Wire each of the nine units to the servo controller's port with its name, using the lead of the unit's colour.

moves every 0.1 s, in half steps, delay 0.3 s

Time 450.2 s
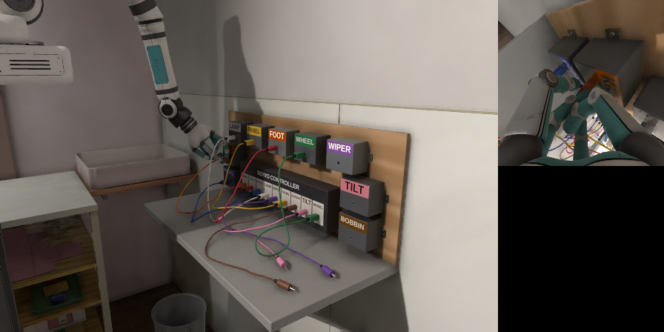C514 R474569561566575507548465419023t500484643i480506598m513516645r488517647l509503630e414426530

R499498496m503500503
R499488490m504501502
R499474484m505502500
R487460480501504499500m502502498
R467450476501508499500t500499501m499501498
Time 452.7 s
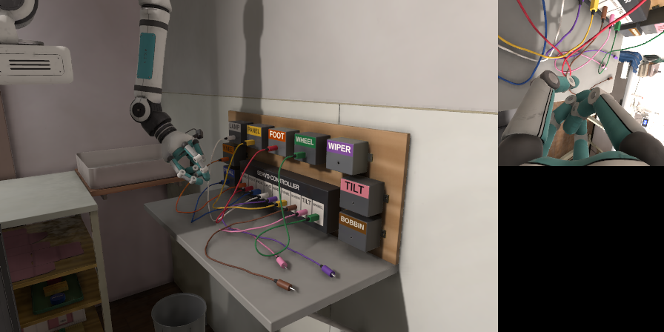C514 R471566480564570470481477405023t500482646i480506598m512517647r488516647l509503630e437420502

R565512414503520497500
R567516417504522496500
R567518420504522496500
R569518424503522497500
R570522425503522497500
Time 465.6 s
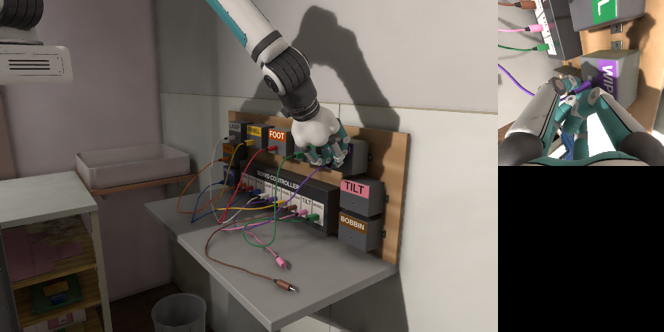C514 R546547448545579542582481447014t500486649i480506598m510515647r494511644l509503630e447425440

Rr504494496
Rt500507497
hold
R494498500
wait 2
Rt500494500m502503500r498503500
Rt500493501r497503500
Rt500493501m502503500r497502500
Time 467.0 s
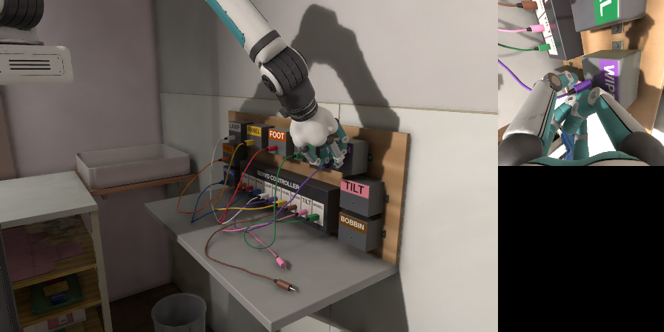C514 R546546448545578542582481446025t500477650i480506598m512516647r490515644l509503630e447425440

Rt500505497
hold
hold
hold
hold
R499498501
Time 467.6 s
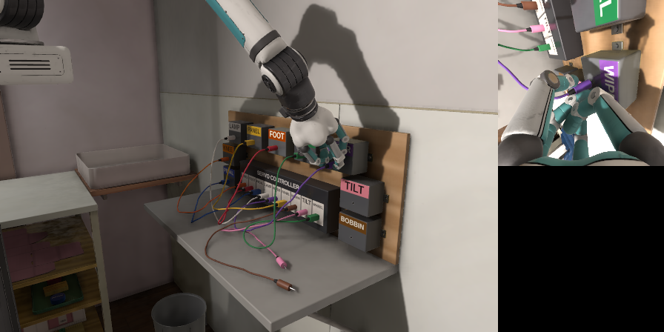C514 R546546448545578542582481446024t500481647i480506598m512516647r488517646l509503630e447425440

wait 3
R496498501503512503500
R496500504507526507500
R496502504508530509500
R494502503508530509500
R496502501508530509500
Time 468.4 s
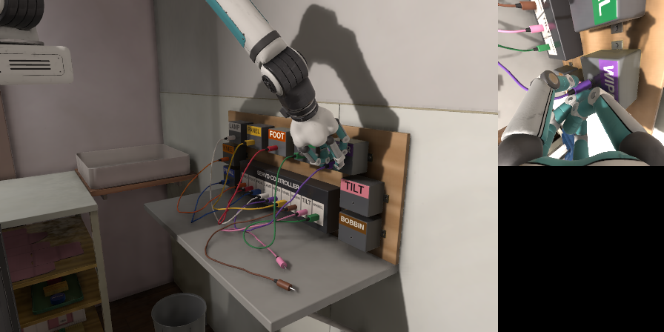C514 R546547448547579541579484441024t500481647i480506598m512516647r488517646l509503630e447424441

R496502501507530510500
R494502503507530510500
R496500504508528509500
R496500501505518506500
hold
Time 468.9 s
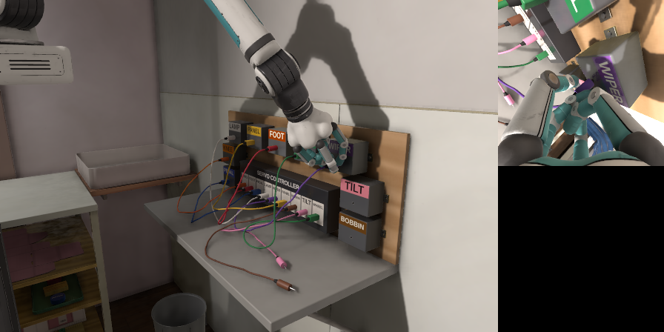C514 R546548449550580533560495420024t500481647i480506598m512516647r488517646l509503630e447422443

hold
hold
Rt500506499m498497500r502497500
Rt500511495r504494497
Rt500511494
Rt500511493m498497500r504494496
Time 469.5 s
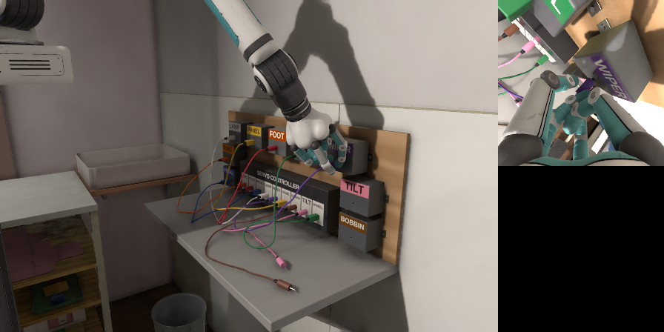C514 R545548449550581530551500414024t500481647i480506598m512516647r488517646l509503630e447422444

Rt500511493
Rt500511493r503494496
Rt500512491m499497500
Rt500510494m500496499
Rt500509495m500495499
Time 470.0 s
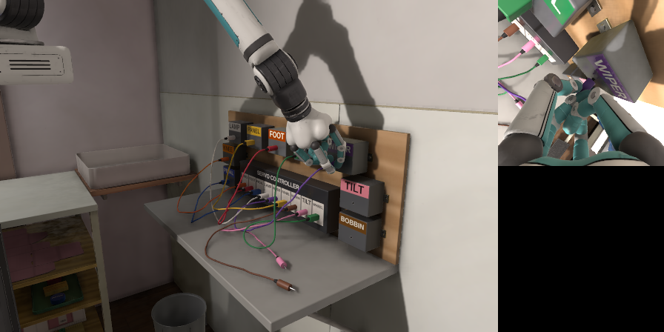C514 R545548449550581530552500414015t500490643i480506598m510515649r491515645l509503630e447422444

Rt500508496r504492496
hold
hold
R497494503
R497492506
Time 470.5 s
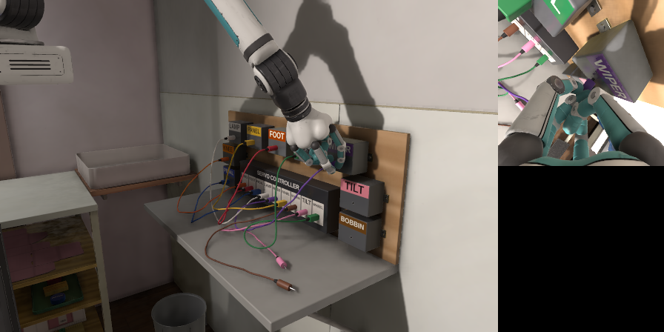C514 R545548449550581530551500414015t500492643i480506598m510516650r490516646l509503630e447422444

R500492508
R502492509
R505492509m501494499
R508494509m502494499
hold
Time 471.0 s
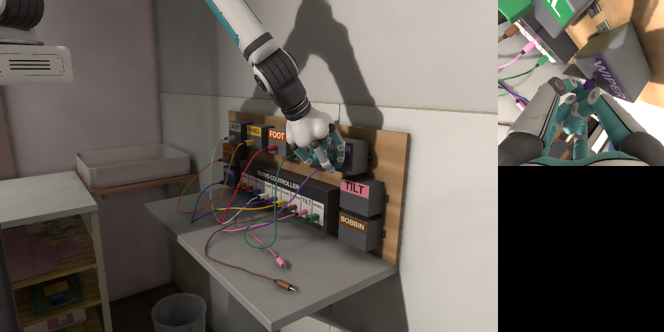C514 R545548449550581530551500414015t500492643i480506598m509517650r489515646l509503630e447421444

hold
R509494510
R513494515
R516494518
R516494518
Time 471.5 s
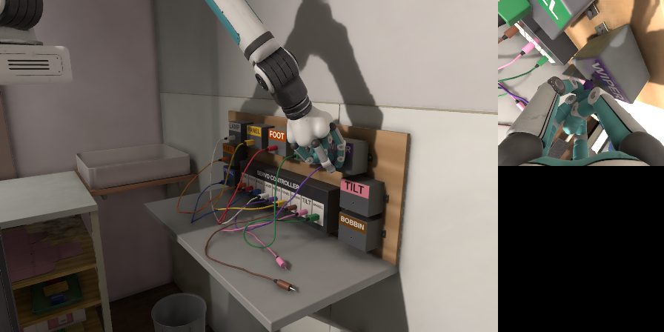C514 R546548449550581530551500414015t500493643i480506598m509517650r488516646l509503630e447421444

R515494513
hold
hold
R504494507
R500494503
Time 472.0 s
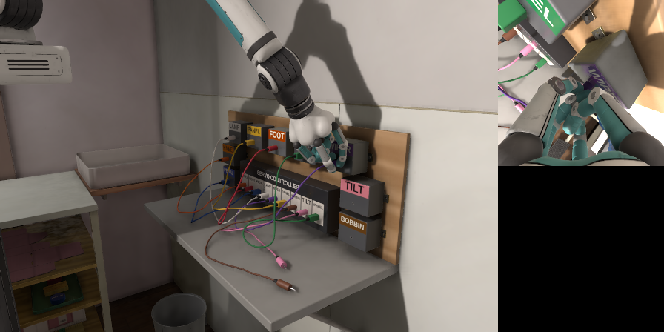C514 R547548451550582530551500414015t500493642i480506598m507517649r486515646l509503630e447422445

R496496501
R493496498
R493496498
R493496498
hold
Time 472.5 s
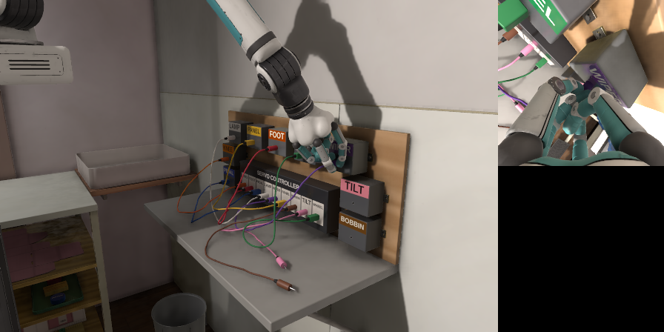C514 R547548450550581530551500414016t500493643i480506598m508518650r487515646l509503630e447421445

hold
Rt500495499m502496497r505495500
R494496500t500485502m505497498r507495500
Rm507497498
Rt500485501m505495497r508495499
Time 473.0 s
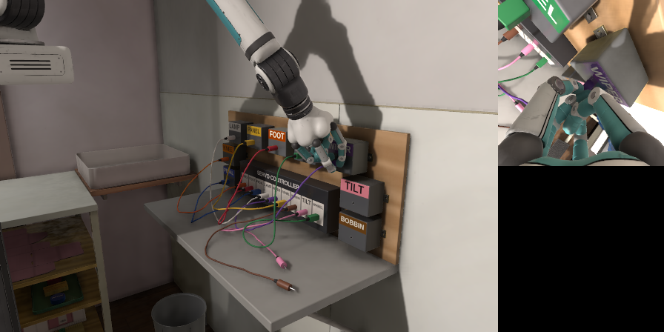C514 R546548450550581530551500414016t500493643i480506598m510518650r488515647l509503630e447421445

Rt500496500m500494496r509492496
Rt500501500m493493494r509490494
Rt500505500m487494494r508489492
Rm484496495r506492494
Rm484500498r505494495
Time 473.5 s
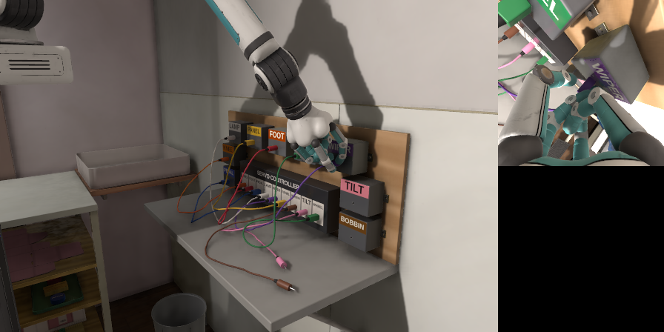C514 R546548449550581530551500414025t500475644i480506598m516513647r491514649l509503630e447421444

R495496507m486500498r505497495
Rm491498499r506498496
Rm500497501r508498495
R496496501
R499488493
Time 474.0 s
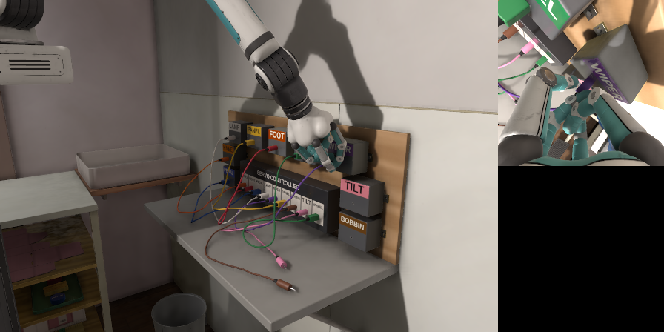C514 R546547450550581530551500414018t500480644i480506598m502515646r489513648l509503630e447421445

R501478486
R493464477499500499500t500500501m505499499r501499500
R476456468494500497500
R465466467493500498500t500500502r499500502
R475486482
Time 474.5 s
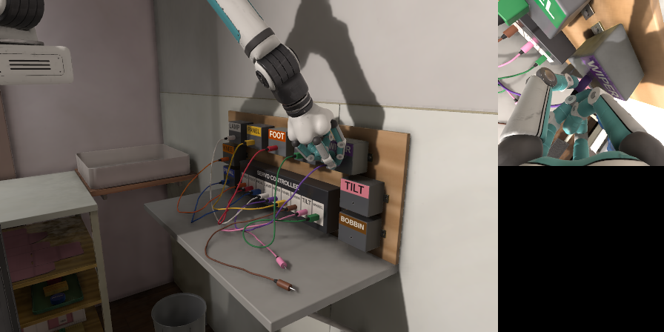C514 R546544448550581530552500414015t500480644i480506598m506512648r493511645l509503630e445418443

R490498495
hold
hold
hold
R473494482496500498500
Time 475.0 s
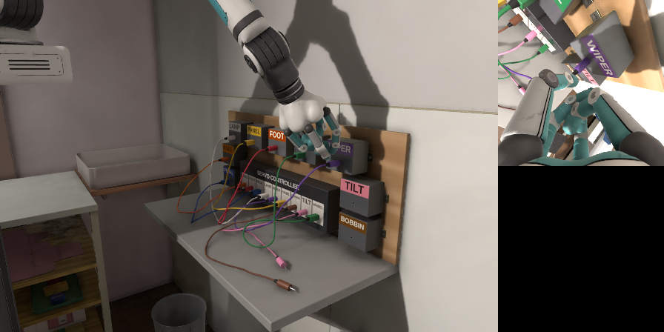C514 R541539442551582527552496414017t500480646i480506598m509513646r492511647l509503630e442413442

R449492462494500497500
R432498449490502495500
R423510443487502495500
R423526440486500497500
R432540437486500497500
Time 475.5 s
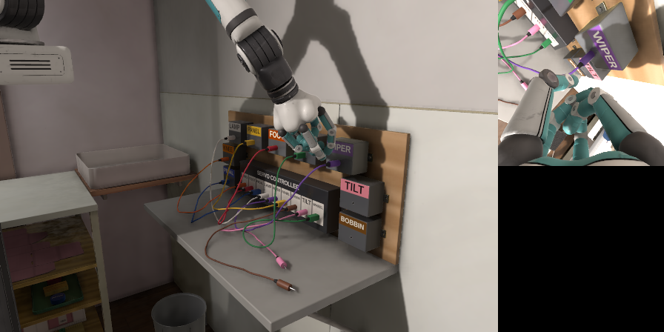C514 R537539438552582525552494415017t500480646i480506598m509513646r492511647l509503630e440410440

R450556440486502497500
R470572443485502495500
R489586453483500496500
R503592465483500496500
R502594490485502495500
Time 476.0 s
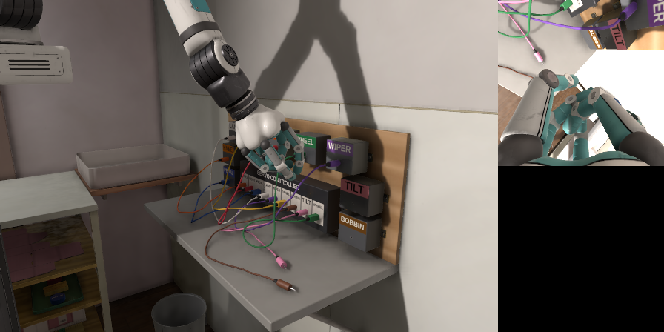C514 R518550420556582513549480415017t500480646i480506598m509513646r492511647l509503630e437411430

R494592514487502495500
R486582532487500495500
R483568540487500495500
R481554542489502497500
R480542540490502498500
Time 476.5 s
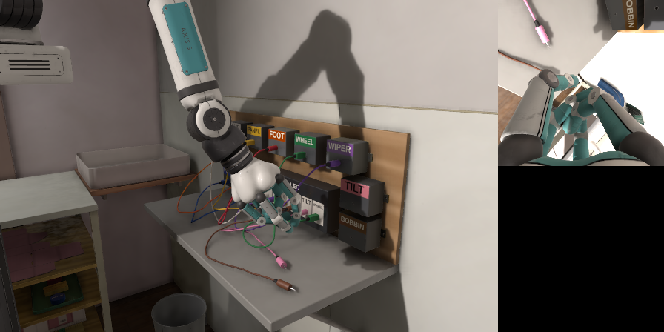C514 R518575416558581503548468418017t500480646i480506598m509513646r492511647l509503630e446431430

R483532535493500498500
R486522526
R489514518
R492506512
R495502507
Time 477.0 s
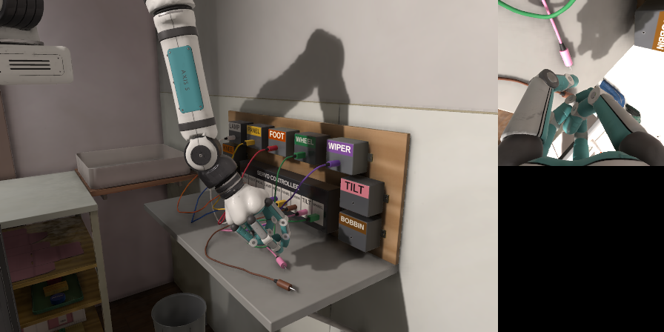C514 R514588426560580495547460421017t500480646i480506598m509513646r492511647l509503630e450440437

R497500503
hold
hold
R508500512
R517504522
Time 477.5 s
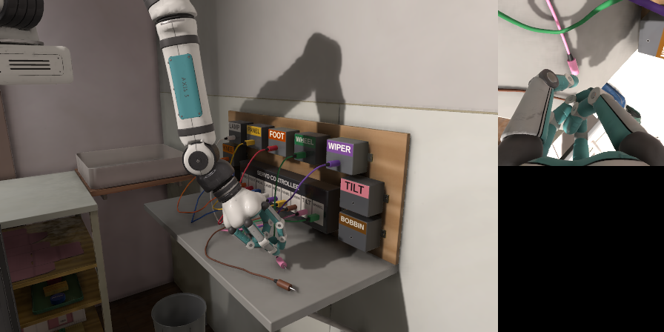C514 R513590429560580495547460421017t500480646i480506598m509513646r492511647l509503630e451441438

R524510529
R527514530
R524520527
R516524521
R508522512
